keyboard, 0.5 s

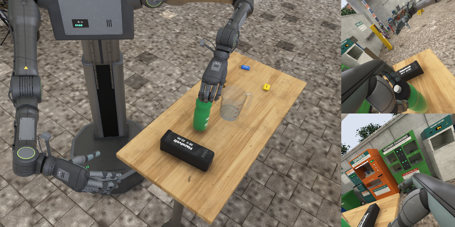R -165 827 562, 73 42 54, 63 -11 -77, 114, tips 18 -13 147, 25 123 149, 5 125 149, -15 125 145, -33 123 122. L 205 815 940, -1 100 -1, 38 1 93, 53, tips 20 -21 148, 25 -92 149, 5 -90 149, -15 -83 145, -33 -86 130. Camera 1042, 5 71 70, 100 -6 0

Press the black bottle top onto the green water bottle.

R> x1 L> d1 f15 w1 x15
